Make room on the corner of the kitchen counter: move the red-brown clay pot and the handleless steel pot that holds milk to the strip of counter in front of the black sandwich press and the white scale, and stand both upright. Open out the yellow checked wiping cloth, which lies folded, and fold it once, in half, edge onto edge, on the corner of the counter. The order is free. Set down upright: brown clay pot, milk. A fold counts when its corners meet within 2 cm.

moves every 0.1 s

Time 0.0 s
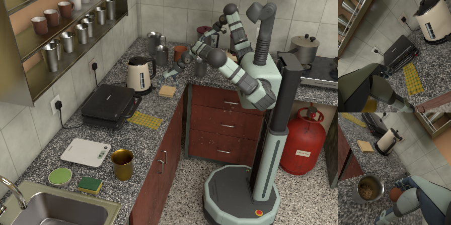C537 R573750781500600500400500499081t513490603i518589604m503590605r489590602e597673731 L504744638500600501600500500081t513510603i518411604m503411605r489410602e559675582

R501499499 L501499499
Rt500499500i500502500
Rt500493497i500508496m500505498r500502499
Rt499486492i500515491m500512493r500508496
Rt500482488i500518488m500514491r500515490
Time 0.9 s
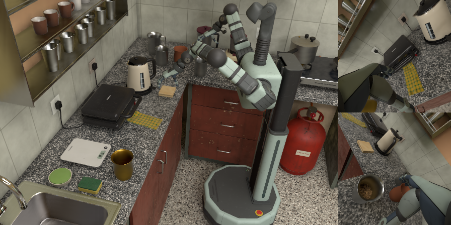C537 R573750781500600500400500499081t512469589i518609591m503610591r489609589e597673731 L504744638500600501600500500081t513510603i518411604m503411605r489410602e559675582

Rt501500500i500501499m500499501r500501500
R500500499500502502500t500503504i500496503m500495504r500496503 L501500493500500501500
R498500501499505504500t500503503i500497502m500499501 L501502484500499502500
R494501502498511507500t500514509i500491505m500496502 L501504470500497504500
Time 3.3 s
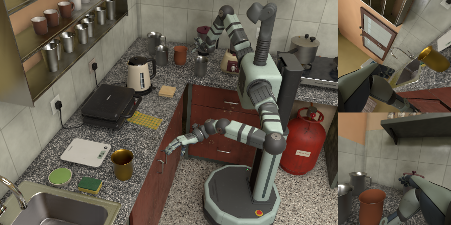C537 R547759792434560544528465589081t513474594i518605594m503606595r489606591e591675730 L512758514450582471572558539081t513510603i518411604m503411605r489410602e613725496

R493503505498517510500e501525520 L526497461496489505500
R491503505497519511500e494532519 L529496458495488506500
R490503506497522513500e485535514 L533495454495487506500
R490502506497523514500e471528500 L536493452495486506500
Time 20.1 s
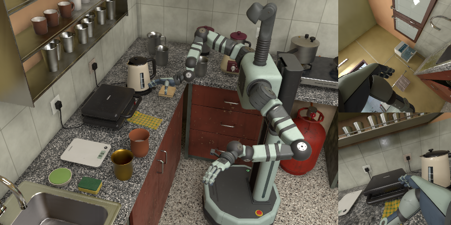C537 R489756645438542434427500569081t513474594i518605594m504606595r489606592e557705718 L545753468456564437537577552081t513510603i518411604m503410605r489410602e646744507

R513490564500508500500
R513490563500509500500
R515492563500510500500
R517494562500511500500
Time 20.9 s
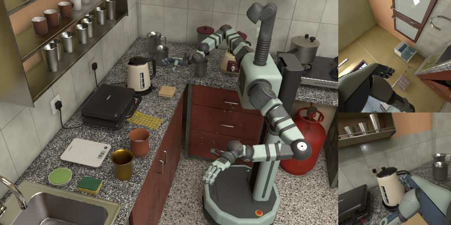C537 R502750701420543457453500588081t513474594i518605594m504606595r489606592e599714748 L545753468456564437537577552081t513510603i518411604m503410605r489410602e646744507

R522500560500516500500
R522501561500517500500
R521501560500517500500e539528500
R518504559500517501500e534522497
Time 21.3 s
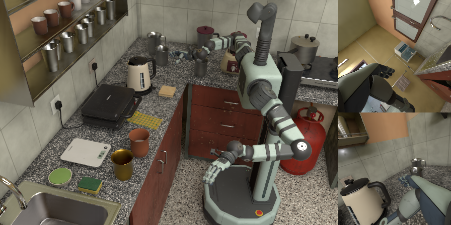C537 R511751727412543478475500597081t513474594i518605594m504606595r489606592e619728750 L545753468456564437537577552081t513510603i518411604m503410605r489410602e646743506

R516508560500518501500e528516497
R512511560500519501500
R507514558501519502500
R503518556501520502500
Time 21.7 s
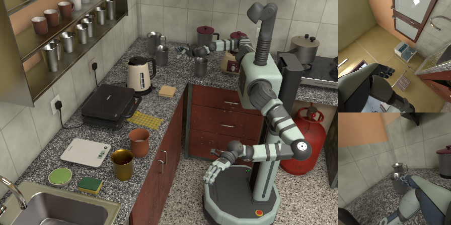C537 R516755755409541503503500600081t513474594i518605594m504606595r489606592e627732749 L545753468456564437537577552081t513510603i518411604m503410605r489410602e646743506

R500521555501521502500
R496525553500521503500
R494527551500521503500
R493525549501521503500e443471498
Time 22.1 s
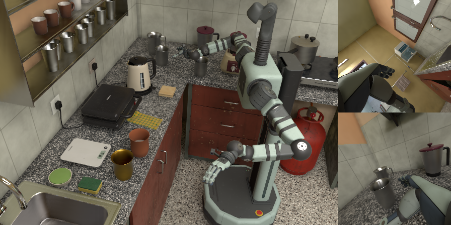C537 R515766779413537531534500594081t513474594i518605594m504606595r489606592e614725750 L545753469456564437537577552081t513510603i518411604m503410605r489410602e646743506

R493521545502519502500
R495518533501515501500
R498511522500510501500
R501506511499506501500
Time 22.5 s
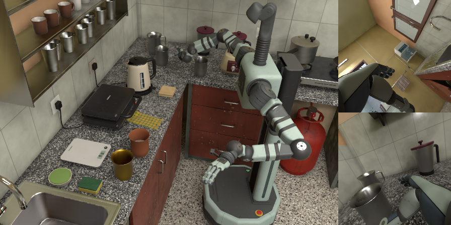C537 R512774795420534550553499585081t513474594i518605594m504606595r489606592e593719747 L545753468456564437537577552081t513510603i518411604m503410605r489410602e646743506

hold
R501499500500500500500
hold
hold
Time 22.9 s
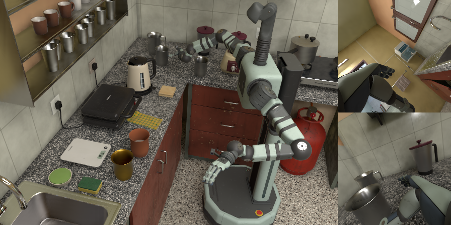C537 R512775796421534551554500584081t513474594i518605594m504606595r489606592e592720747 L545753468456564437537577552081t513510603i518411604m503410605r489410602e646743507

hold
hold
R501499499
R501500498
hold
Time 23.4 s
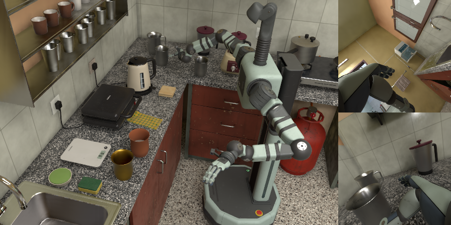C537 R512775795421534551554500584081t513474594i518605594m504606595r489606592e592720747 L545753468456564437537577552081t513510603i518411604m503410605r489410602e646743506

hold
hold
R498502502
R493505505
R487510509
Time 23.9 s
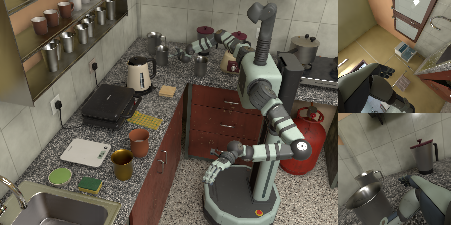C537 R510776796421534551554500584081t513474594i518605594m504606595r489606592e589720746 L545753468456564437537577552081t513510603i518411604m503410605r489410602e646743506

R482513512
R480515513
R479515514
R481514513500501500500
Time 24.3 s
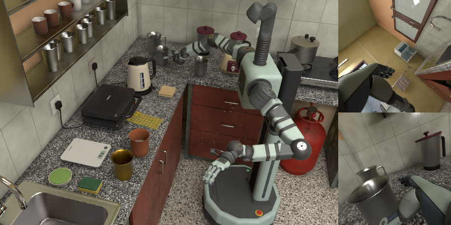C537 R501783802421534551554500584081t513474594i518605594m504606595r489606592e577725739 L545753468456564437537577552081t513510603i518411604m503410605r489410602e646743506

R484512511
R487509509
R490506507
R494504505
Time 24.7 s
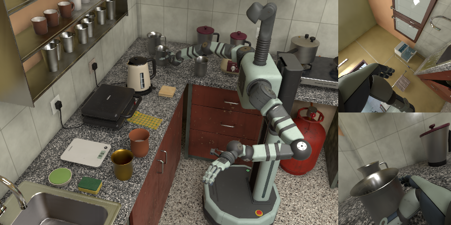C537 R495788806421535551555500584081t513474594i518605594m504606595r489606592e568734731 L545753468456564437537577552081t513510603i518411604m503410605r489410602e646743507

R497502503
hold
hold
hold
hold
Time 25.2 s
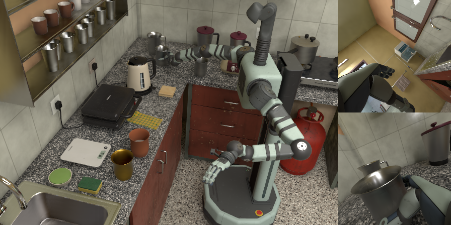C537 R494789807421535551555500584081t513474594i518605594m504606595r489606592e567737729 L545753468456564437537577552081t513510603i518411604m503410605r489410602e646743507

Rt500501501i500497502m500499501r500498501
Rt500505504i500494505m500495504r500494504
Rt500508505i500491506m500492506r500491506
Rt500511506i500489507m500490507r500490507
Ri500489506m500489507r500489507
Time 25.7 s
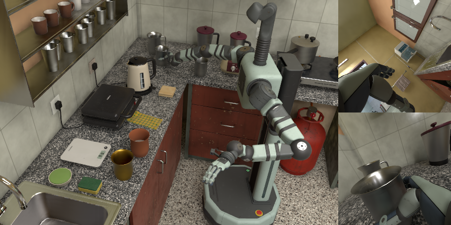C537 R494789807421535551555500584081t513481599i518596601m504598601r489598598e567737729 L545753468456564437537577552081t513510603i518411604m503410605r489410602e646743507

Rt500506503i500489504m500489504r500489505
Rt500503502i500497501m500488502r500489502
Rt500493496m500489501r500489501
Rt500492494i500502499m500489500r500489500
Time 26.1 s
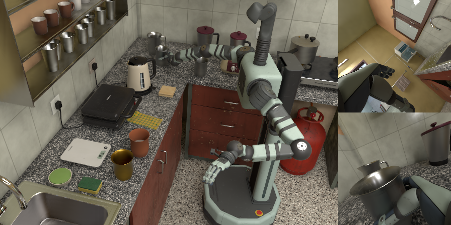C537 R494789807421534551555500584081t513483600i518590604m504585605r490584602e567737729 L545753469456564437537577552081t513510603i518411604m503410605r489410602e646743507

Rt500515504i500493502m500497500r500499500
Rt500536508i499483504m500493501r500501500
Rt502549505i499475503m500490500
Rt501543502m500484500r500491501
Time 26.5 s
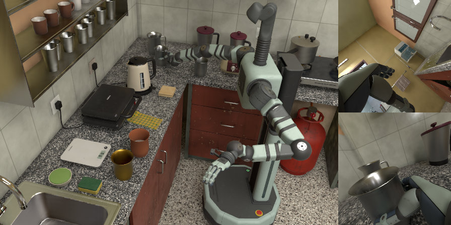C537 R493789807421534551555500584081t513489603i517585605m503584605r489584602e567737729 L545753468456564437537577553081t513510603i518411604m503410605r489410602e646743507

Rt501544501i500475503m500480499r500489501
Rt501545501
R501500500t500545501
Rr501491500
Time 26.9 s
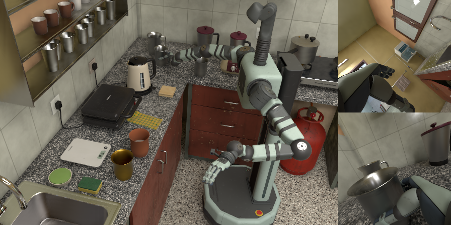C537 R494789807421534552555500584081t513488603i518583606m503582606r489581603e567737729 L545753468456564437537577552081t513510603i518411604m503410605r489410602e646743507

hold
R501499500
R501494500t500545502r500491500
R502487500500500501500
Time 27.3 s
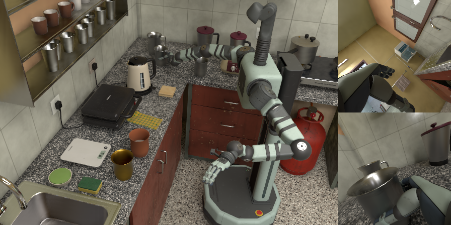C537 R494788807421535551555500584081t513487602i517583606m503582606r489580602e567736729 L545753468456564437537577552081t513510603i518411604m503410605r489410602e646743506

R503476499501500502500
R505467497501500503500t502544502r501490501
R505469497501500503500
R504479497
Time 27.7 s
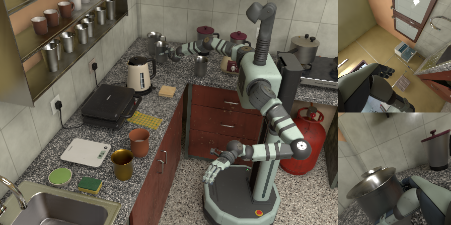C537 R495778807421532552555500584081t511487602i517582606m503582606r489580602e572726736 L545752469456564437537577552081t513510603i518411604m503410605r489410602e646743507

R501489498
hold
Rt503543503
hold
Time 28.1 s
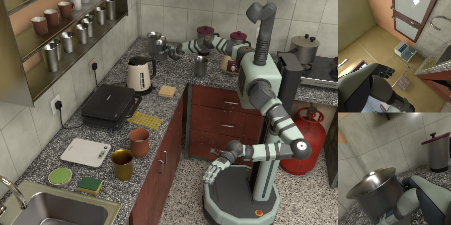C537 R495775806421532552555500584081t511487602i517582606m503582606r489580602e573725736 L545753469456564437537577552081t513510603i518411604m503410605r489410602e646743507

hold
Rt503542503i499478502
R502496499
hold
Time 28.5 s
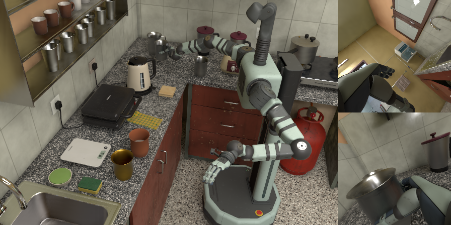C537 R495775806420531552555500584081t511487602i517582606m503581606r489580603e573725736 L545752469456564437537577552081t513510603i518411604m503410605r489410602e646743507

hold
hold
R506496492501498501500t503541504
R511495484501495501500
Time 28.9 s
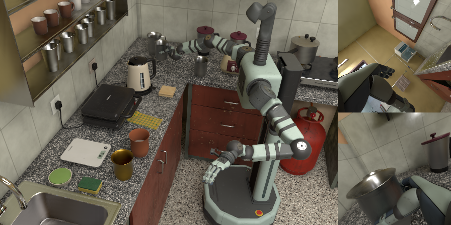C537 R495775805420531551554500584081t512486602i517582606m503581606r489580603e574724737 L545753469456564437537577552081t513510603i518411604m503410605r489410602e646743507

R518494473500492500500
R523493464500489500500
R525494456500486501500
R524496451500484501500e552499518
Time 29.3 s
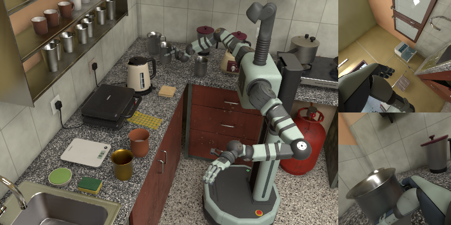C537 R504773791413531538540500591081t512486602i517581607m503580606r489579603e592717746 L545752469456564437537577552081t513510603i518411604m503410605r489410602e646743507

R521497449500483500500e553514514
R518497447500482500500e549527509
R514496446500482501500e538528504
R510495447501483502500e521519500
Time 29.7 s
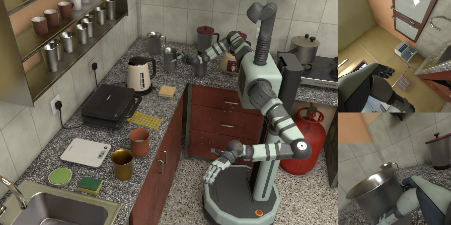C537 R512772768407532516517500599081t512486602i516581607m502580606r489579603e612726750 L545752469456564437537577552081t513510603i518411604m503410605r489410602e646743506

R506495446501484501500
R502495446500485501500
R498497445500486501500
R496498445501487501500
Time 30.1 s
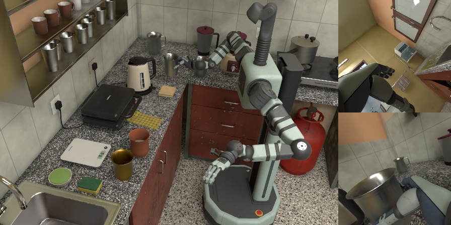C537 R513772744405531495495500600081t512486602i516581607m502580606r489579603e607723750 L545752469456564437537577552081t513510603i518411604m503410605r489410602e646743506

R493498445500487501500
R491499445499486501500e453496484
R490498445500486501500e468512487
R490498445500487501500e477522489
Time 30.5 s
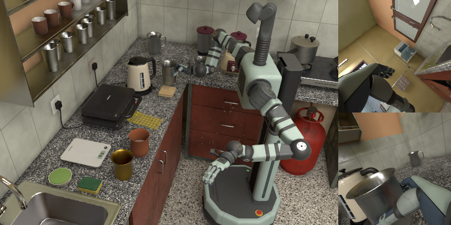C537 R509772720408532476475500597081t512486602i516581607m502580606r489579603e586719744 L545753468456564437537577552081t513510603i518411604m503410605r489410602e646743506

R489497444500486501500e482523491
R487498444500486501500e485521490
R486498444500486501500e483517488
R486498443500486501500
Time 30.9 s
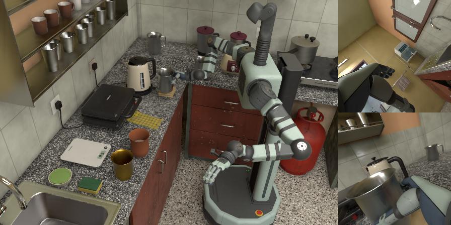C537 R503773695415531458456500590081t512486602i516581607m502580606r489579603e578729739 L545753468456564437537577552081t513510603i518411604m503410605r489410602e646743506

R486498443500487501500
R487499443499488500500
R487499444499488500500
R487500445500488500500
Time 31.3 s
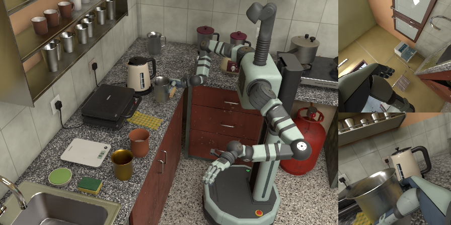C537 R496773669424531443440500580081t512486602i516581607m502580606r489579603e565729729 L545753468456564437537577553081t513510603i518411604m503410605r489410602e646743506

R487500445500489500500
R487500445500490500500
R486500444500490500500
R486500445500490500500
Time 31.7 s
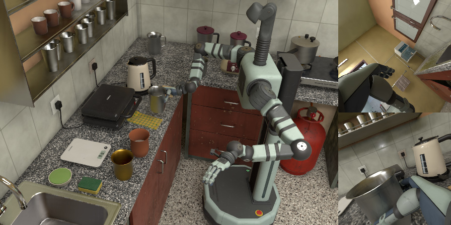C537 R490774644434531432428499569081t512486602i516581607m502580606r489579603e555729717 L545753468456564437537577553081t513510603i518411604m503410605r489410602e646743506

R487500445500491500500
R487501446500491500500i500479502r500491501e486515469
R486501446499491500500
R486503448499492500500
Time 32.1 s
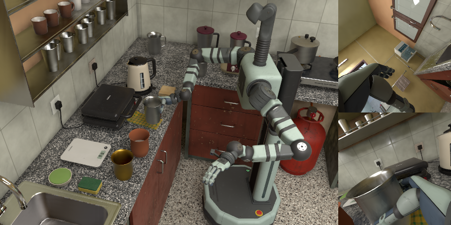C537 R484775619444531423419499559081t512486602i516581607m502580606r488579603e549735703 L545753468456564437537577553081t513510603i518411604m503410605r489410602e647744507

R488506452500493500500
R490512460501494500500i500480502m501485500r501493500
R494518474501495499500
R497521487
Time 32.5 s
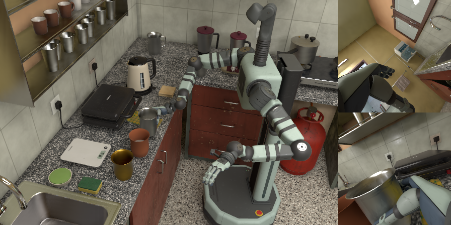C537 R479781600452532418414500550081t512486602i516581607m502580606r488579603e546739688 L545753468456564437537577553081t513510603i518411604m503410605r489410602e647744507

R499520497501499500500
R500514501501500500500
R501508501
R502505502501500499500
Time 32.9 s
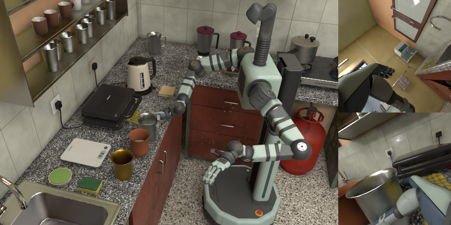C537 R478787599453533418413499550081t513486602i517581607m503580607r488578603e546743685 L545753468456564437537577553081t513510603i518411604m503410605r489410602e647744507

hold
hold
hold
R500503501t500533505i500484502m500488499
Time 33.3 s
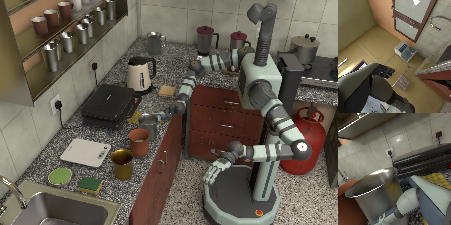C537 R479788599453534418413499550081t514486602i517581607m503580607r489578603e546743685 L545753468456564437537577553081t513510603i518411604m503410605r489410602e646744506

Rt500512504i500494501m500495500r500498500
Rt500499500i499500500m500501500r500501500
R500502502i499501500
Rt500501500m500501500r500501500
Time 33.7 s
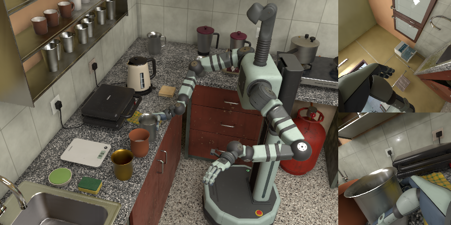C537 R479788599453534419413499550081t514482601i517583606m504581607r489579603e546743684 L545753468456564437537577553081t513510603i518411604m503410605r489410602e646744506

Rt499501500i500501500m500501500r500501500
Rt499499498i500503499m500503500r500503500
Rt499496497i500509496m500509499r500507500
Rt499494495i500513494m500516494r500516496
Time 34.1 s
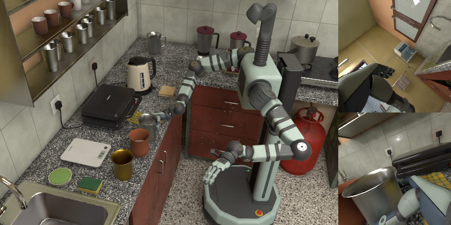C537 R478789599453535419413500550081t513481599i517586605m504585607r489583603e546743685 L545753468456564437537577553081t513510603i518411604m503410605r489410602e646744506

Rt499492494i501515492m500516492r501518493
Ri501512493m500513492r501512494
Rt500498499m500508495r500508494
Rt500501500r500505496
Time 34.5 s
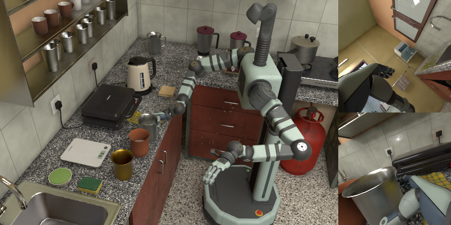C537 R478789599453535419413500550081t512474594i518602597m504602598r490600596e546743685 L545753468456564437537577553081t513510603i518411604m503410605r489410602e646744506

Rt500501501
Rt500501501i500501499r500502499
hold
hold
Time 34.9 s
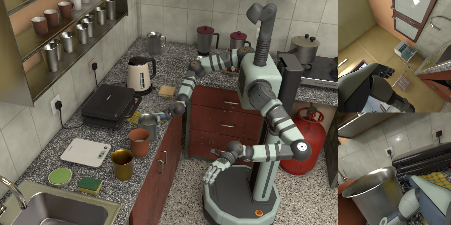C537 R478789599453535419413500550081t513475595i518603595m504604597r489604593e546743685 L545753468456564437537577553081t513510603i518411604m503410605r489410602e646744507

hold
hold
R501499502
R501500503
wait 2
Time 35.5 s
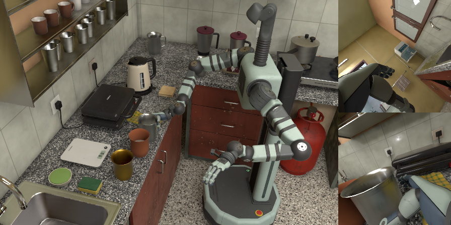C537 R478789599453535419413500550081t513475595i518603595m504604597r489604593e546743685 L545753468456564437537577553081t513510603i518411604m503410605r489410602e646744507

hold
R503498504
R505497508
R508495514e502498514
R511493518
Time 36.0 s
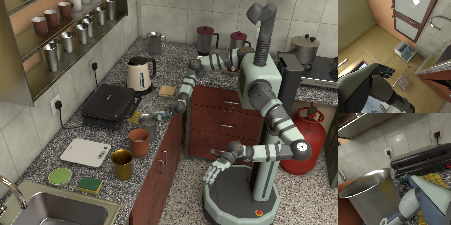C537 R480788602453535419413500550081t513475595i518603595m504604597r489604593e547742688 L545753468456564437537577553081t513510603i518411604m503410605r489410602e646743507

R512492521
R512493520
R509495515
R506496510
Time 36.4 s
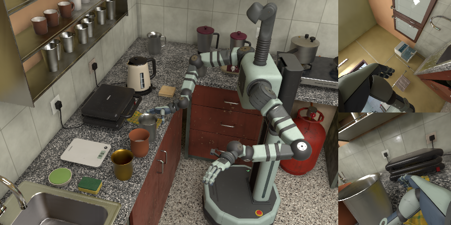C537 R484785610453535419413500550081t513475595i518603595m504604597r489604593e548739697 L545753468456564437537577553081t513510603i518411604m503410605r489410602e646743506

R504497505
R502499502
hold
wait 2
Rt500501501i500498502m500499500
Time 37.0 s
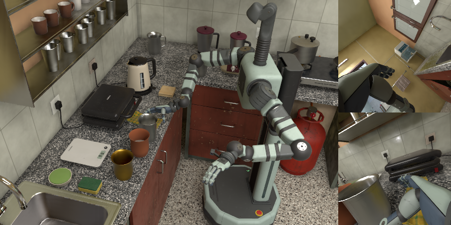C537 R485785611453535419413500550081t513475595i518603595m504604597r489604593e548738698 L545753468456564437537577553081t513510603i518411604m503410605r489410602e646743506

Rt501505504i500494505m500496503r500498502
Rt500510507i500489508m500491506r500493505
Rt501512506i500488507m500488507r500490507
Rt501509504m500490505r500489506
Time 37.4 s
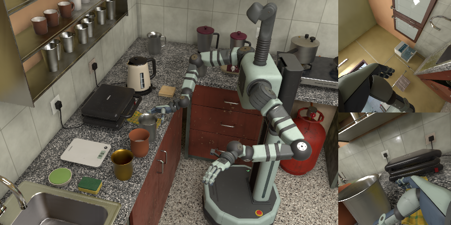C537 R485785611453535419413500550081t513486602i518592603m504593603r489596599e548738698 L545753468456564437537577553081t513510603i518411604m503410605r489410602e646743506

Rt500505502r500492504
hold
hold
R502496504502497501500t499507502i500498501m500497501r500497500
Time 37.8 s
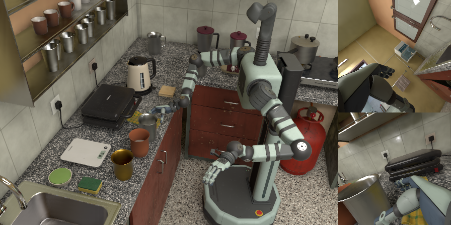C537 R485785611454535419413500549081t513490603i518589604m504590605r489590602e548738698 L545753468456564437537577553081t513510603i518411604m503410605r489410602e646743506

R504493508505494502500t500510501i500495501m500494500r500494500
R506488513510489504500t500512501i500492501m500491500r500492500
R507484517514484505500t500511500i500490500m500490500r500490500
R506482519517481506500t500511500i500490500m500489500r500490500
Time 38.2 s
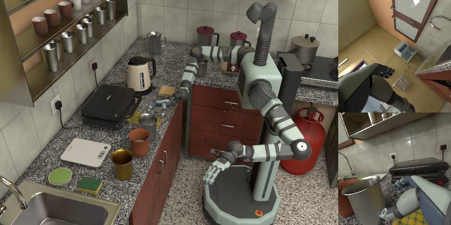C537 R488780617467546418406487531063t513504605i518578605m504579605r490579602e549730705 L545753468456564437537577552081t513510603i518411604m503410605r489410602e646743506

R504484518518480506500t500511500i500490500m500489500r500489500
R501486517518480506500t500511500i500490500m500489500r500489500
R498488517517480506500t500505500i500489500m500489500r500489500e507475513
R496489516517480506500t500503500i500490500m500495500r500495500
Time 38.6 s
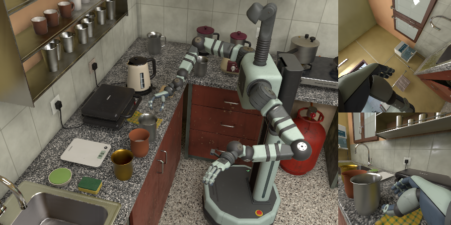C537 R488775624485565426404474496039t513514605i518565605m504565605r490566602e551717712 L545753468456564437537577553081t513510603i518411604m503410605r489410602e646743506

R494490515518480506500t500503500i500495500m500495500r500495500
R492491514518480506500i500497500m500496500r500496500
R491493513518480506500t500500499i500499500m499500500
R489494512517480506500t500510498i500493499m500497499
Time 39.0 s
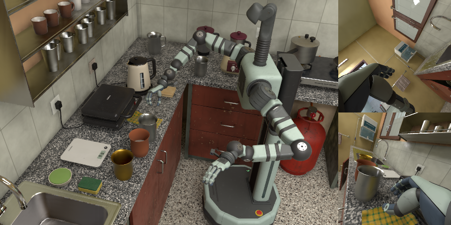C537 R485773630498583444413471461033t513516604i518561605m503562605r490562602e552707711 L545753468456564437537577553081t513510603i518411604m503410605r489410602e647744507

R489495512517481506500t500501500i500499500m500499500
R489496512518480506500t500506499i500496499m500498499
R489496511518480506500t500497501i500503501m500500501
R488496511518480506500
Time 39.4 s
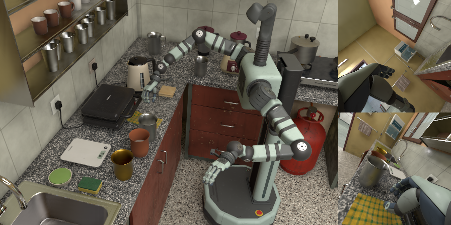C537 R479772636503595468432479430027t513520604i518559605m503561605r490561602e550701703 L545753468456564437537577553081t513510603i518411604m503410605r489410602e647744507

R488497511517481506500
R489497511516482506500i500501500
R490497510516483505500
R493498508512487504500
